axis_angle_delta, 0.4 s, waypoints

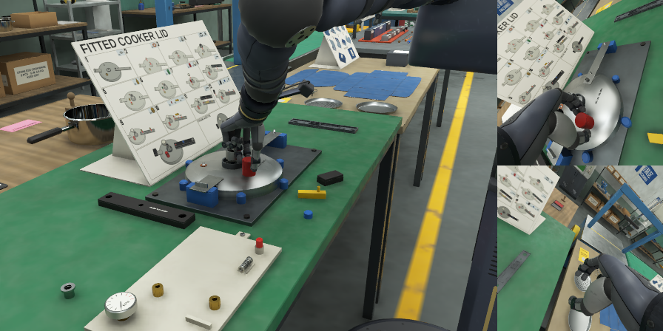R 419 -437 312, 0 0 -100, 100 0 0, 40, tips 15 19 124, 24 75 125, 6 74 125, -10 40 66, -21 39 60. L 387 264 77, -1 0 -100, -87 49 1, 34, tips 15 -22 124, 24 -71 126, 6 -71 125, -10 -40 66, -21 -39 59. Camera -138 1005 457, 53 -75 -39, -82 -58 -1

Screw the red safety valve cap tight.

right gripper: 4.1; thumb: 0.0 0.0 0.0; ring: 0.0 0.0 -0.1; little: 0.0 0.0 0.0
left position: 0.1 -0.1 0.1; rotation: 0.01 -0.01 1.00 41.2; gripper: 3.4; thumb: 0.0 0.0 0.0; index: 0.0 0.0 0.0; middle: 0.0 0.0 0.0; ring: 0.0 0.0 0.0; little: 0.0 0.0 0.0
